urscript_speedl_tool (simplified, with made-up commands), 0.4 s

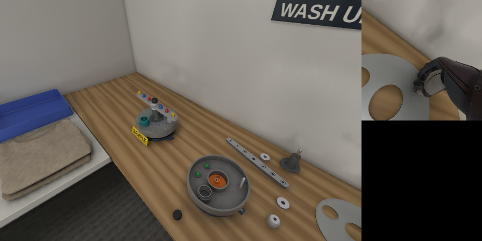R 565 521 159, 0 100 0, 84 1 54, 22, tips 13 22 105, 20 57 105, 5 56 105, -8 34 56, -18 33 50. Base. Camera 541, 0 63 78, 100 0 0

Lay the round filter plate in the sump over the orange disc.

speedl(in_tool([0.000, 0.001, 0.005, 0.00, 0.00, 0.00]), a=5)
rq_move(235)
set_thumb([0.000, 0.011, 0.000])
set_index([0.000, -0.009, 0.000])
set_middle([0.000, -0.011, 0.000])
set_ring([0.000, 0.000, 0.000])
set_little([0.000, 0.000, 0.000])
set_base([0.000, 0.000, 0.000])
